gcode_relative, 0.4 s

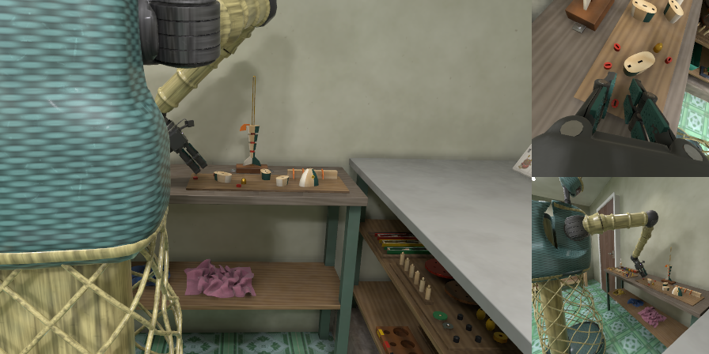R 712 -194 61, 10 -62 -78, -99 -16 -1, 25. Base. Camera -826 -316 463, 96 -7 -28, -6 -100 3

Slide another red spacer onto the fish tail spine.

G91 G1 X0.4 Y-0.4 Z-6.3
